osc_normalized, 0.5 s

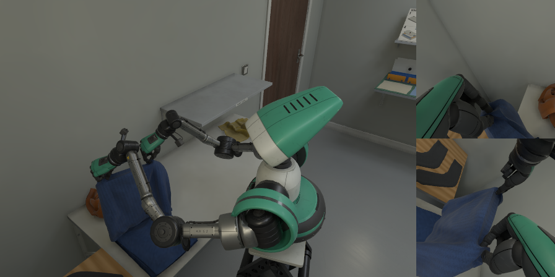R 546 -50 425, 23 -20 -95, 65 76 -1, 0, tips 9 43 122, 17 55 124, 6 45 63, -10 43 56, -22 42 51. L 670 108 426, 24 -19 -95, -86 -50 -11, 0, tips 12 -35 125, 17 -50 125, 7 -45 63, -10 -43 56, -22 -41 51. Base. Camera -47 826 1170, 30 -79 -53, -94 -34 -2

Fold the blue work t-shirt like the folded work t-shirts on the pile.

[0.000, 0.000, 0.000, 0.000, 0.000, 0.000, 1.00, 0.000, 0.000, 0.000, 0.000, 0.000, 0.000, 0.000, 0.000, 0.000, 0.000, 0.000, 0.000, 0.000, 0.000, 0.000, 0.000, 0.000, 0.000, 0.000, 0.000, 0.000, 1.00, 0.000, 0.000, 0.000, 0.000, 0.000, 0.000, 0.000, 0.000, 0.000, 0.000, 0.000, 0.000, 0.000, 0.000, 0.000, 0.000, 0.000, 0.000]
